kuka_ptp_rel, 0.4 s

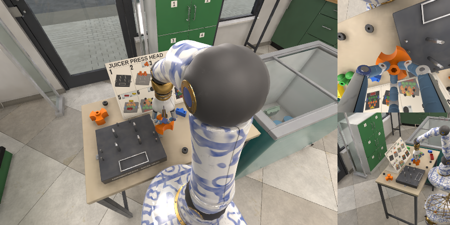R joints -32 5 -33 124 3 52 -47, 397 1 143, 0 0 -100, 73 69 0, 20, tips 0 -17 146, 16 9 146, -16 10 146. Torso joints 524. Base. Head -21 51. Camera 11 124 692, 59 -22 -78, -35 -94 0

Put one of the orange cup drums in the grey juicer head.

PTP_REL {A1 -7.44, A2 2.80, A3 7.12, A4 -11.42, A5 0.07, A6 8.53, A7 17.67}
GRIP(4.8)
